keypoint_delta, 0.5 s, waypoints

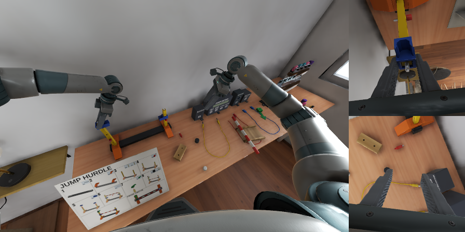R 192 478 524, -34 94 4, 9 0 100, 60. L -420 515 397, -53 81 -26, 43 0 -90, 35. Base. Head -9 48. Camera 789, 0 75 66, 100 0 0

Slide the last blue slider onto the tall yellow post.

R500500500500500500500500500 L499579499486501532517501469 B500500500
